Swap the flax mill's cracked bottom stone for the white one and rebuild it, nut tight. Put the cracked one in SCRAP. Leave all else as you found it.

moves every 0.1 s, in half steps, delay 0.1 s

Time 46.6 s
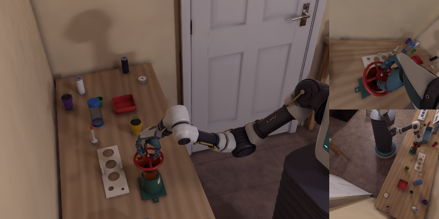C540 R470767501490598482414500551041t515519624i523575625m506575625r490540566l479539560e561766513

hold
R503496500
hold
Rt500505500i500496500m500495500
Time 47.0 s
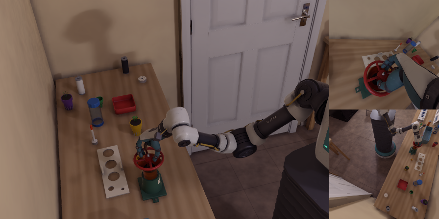C540 R470767501490598482414500551041t515519624i523575625m506575625r490540566l479539560e561766513

R506496499
Ri500496500m500495500
Rt500503500i500496500m500495500
Rt500503500i500496500m500495500
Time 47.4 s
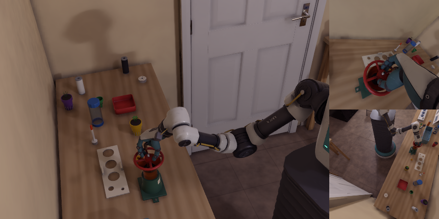C540 R471767501490598482414500551031t515524624i523570625m506569625r490540566l479539560e561766513

Ri500496500m500495500
Rt500503500i500496500m500495500
Rt499500500i500496500m500501500
Rt500498500i500496500
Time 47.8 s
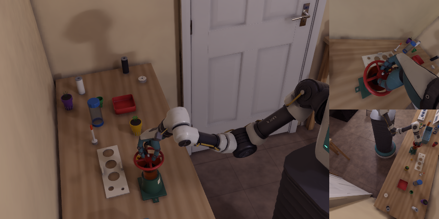C540 R470767501490598482414500551026t515525624i523565625m507566626r490540566l479539560e561766513

Rt500501500i501500500m500498499
Rt501509498i500497499m500494498r500500499l500500499
Rt501516496i499494498m499490497r500500497l500500497
Rt501514497m499493498l501500497
Rm499493498r500500497
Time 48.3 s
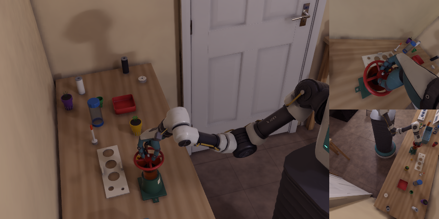C540 R470767501490598482414500551023t515527624i524565625m506564625r490540564l479540558e561766513

Ri499494498r500500497l501501498
R501492498l500500498
R501472498r500500497l500500498
R503446500r500500497l500500498
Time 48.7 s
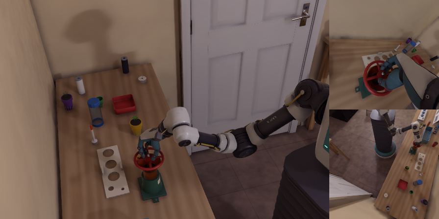C540 R470767501490598482414500551023t515527624i523564625m506564625r490540561l479540555e561765512

R503422500t500514496i499493498m500492497l500501498
R504410498t500516496i499492498m500491497r500501497l500501498
R504406498t501518494i499491497m500491496l500501498
R499412494
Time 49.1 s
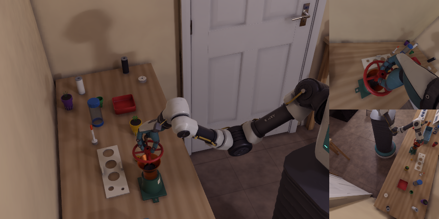C540 R470755501490598482414500551022t515527624i523564625m506563625r490540558l479541553e555761511

R474442478500498500500t501519494i499490497m500490496r499501499l500501499
R448478456500496500500t501519495l500501499
R432516444500494500500
R432540444500494503500r500502499
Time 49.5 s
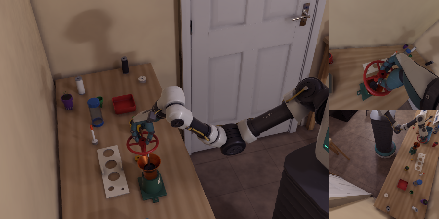C540 R465743497490598482413500549021t515527624i524564625m506563625r490541557l478542551e548752502

R437556448500492503500
R442564451499492502500
R448574459499492502500
R453580462500492503500
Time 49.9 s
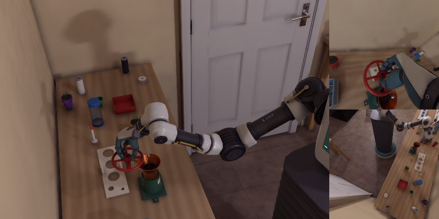C540 R451754486491598482411500545021t515527624i524564625m506563625r490543556l478542551e546748493

R461588468500492503500
R469590472499492502500
R477596480499492502500
R485594486500494503500
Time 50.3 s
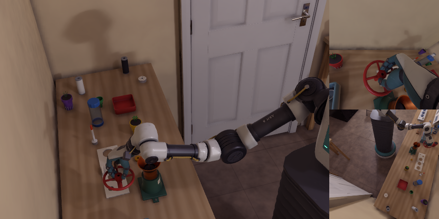C540 R442774479493598481408501539021t515527624i524564625m506563625r490543556l478542551e546747489

R493582492500496503500
R500560497
R503530500
R504508501500500500500
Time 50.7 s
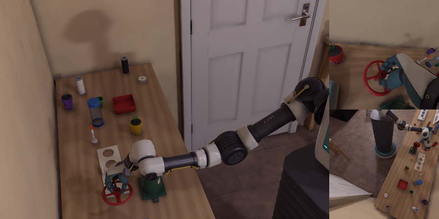C540 R440790477492598481407500536021t515527624i524564625m506563625r490543556l478542551e547748489

R503496500
hold
hold
R503506500
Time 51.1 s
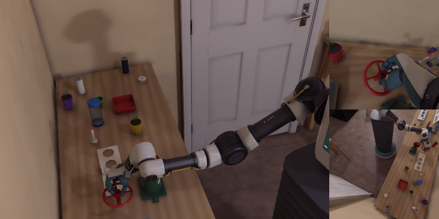C540 R440791477492598481407500536021t515527624i524564625m506563625r490543556l478542551e547747488

R503518500501500498500
R506520499502500497500
R503512500
R503504500
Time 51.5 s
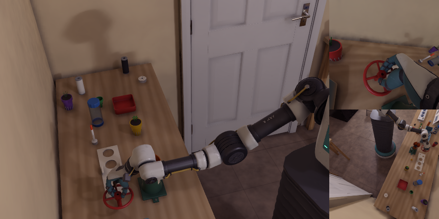C540 R440795478494598481407501536021t515527624i524564625m506563625r490543556l478542551e546746488

hold
hold
hold
Rt501515496i499493498m500492497
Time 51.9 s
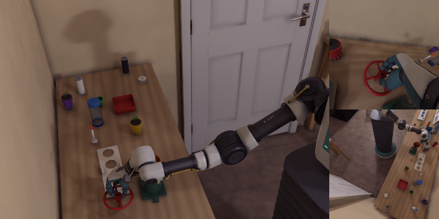C540 R440795478494598481407501536021t515527624i524564625m506563625r490543556l478542551e546746488

Rt500505499i500498500m500497499
Rt500499500i500501500m500501500
Rt500497500i500503500m500503500
Rt500495500i500505500m500505500
R504494498t500484500i500518500m500520500r500498504l501498503
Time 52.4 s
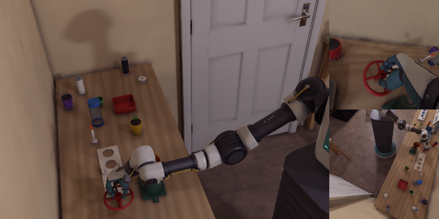C540 R440795478494598482407501536028t515524624i524567625m507566625r490543556l478542551e546746488

R504480498t500474500i500531500m500529500l500499503
R504462498t501467499i499532500m500536500r500498507l501498505
R503448500r500500504l500499503
R504440501i500511498r500500504
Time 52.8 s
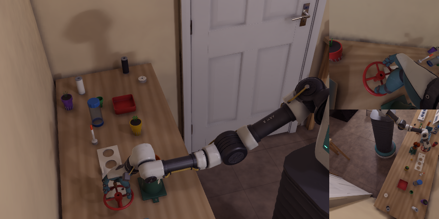C540 R440790478494598482407501536096t515491624i523602625m507603626r490541562l479540556e546746488

R512430507498504503500t500497499r500500502l500500502
R525422516495510504500r500500502
R544426531491514506500r500500502
R559434542490518507500l500500502
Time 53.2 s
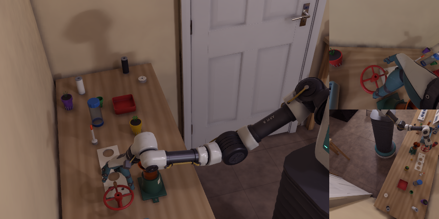C540 R444775481490597479409499542096t515488623i524604625m507606625r490541565l478540558e549751492

R570450550488520506500r500499501
R575460554488520506500
R578472556488520506500l501499501
R580482557488520506500
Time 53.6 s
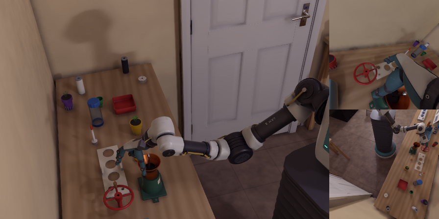C540 R458767492481594473416499554096t515488623i524604625m507606625r490540566l478539559e557763504

R576500555489516504500
R568518549492514504500
R544534531
R517540510
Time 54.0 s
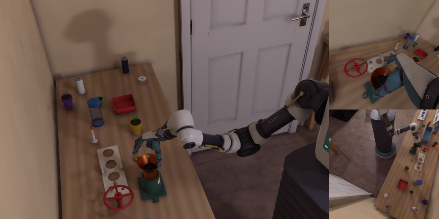C540 R471770501475592470422499562096t515488623i524604625m507606625r490540566l479539560e568770519

R503538500
R501532496500500500500
R501516498
hold
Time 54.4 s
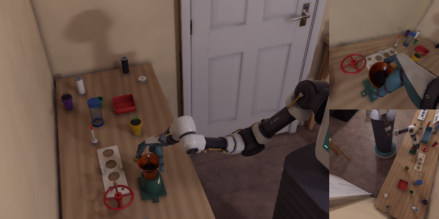C540 R471777501475592469422500562096t515488623i524604625m507606625r490540566l479539560e571772519

hold
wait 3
R502496497t500510502i500495501m500495500
R501494496i500495501
Rt500508501i500497500
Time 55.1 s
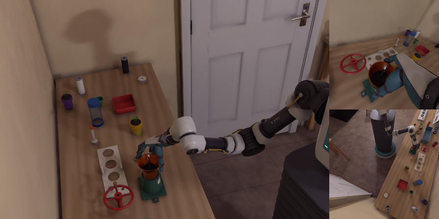C540 R471777501475592470422500562096t515492624i524601626m507604625r490540566l479539560e571772519

Rt500501500i500503499m500495500
Ri500504499
Rm500495500
Rm500495500
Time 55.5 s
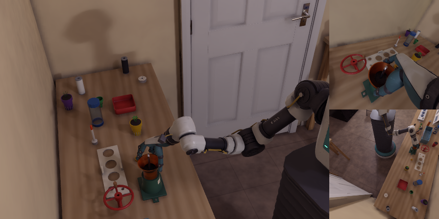C540 R470777501475592470422500562092t515493624i523601626m507599625r490540566l479539560e571772519

Rm500495500
Rm500495500
Rm500495500
Rm500495500
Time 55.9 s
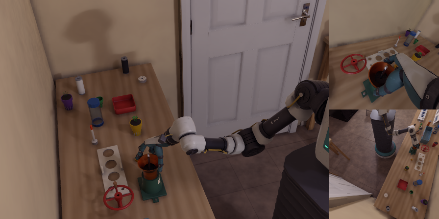C540 R471777501475592469422500562089t515493624i524604625m506591625r490540566l479539560e571772519

Rt500502501m500500499
Rt500509502i500497501m500498500l500500499
Rt500517502i500493502m500495500r500500497l500500497
Rt500520502i500491503m500491500l501500497
Rt500517501m500489499r500500497
Ri499492502m500488499r500500497l501501497
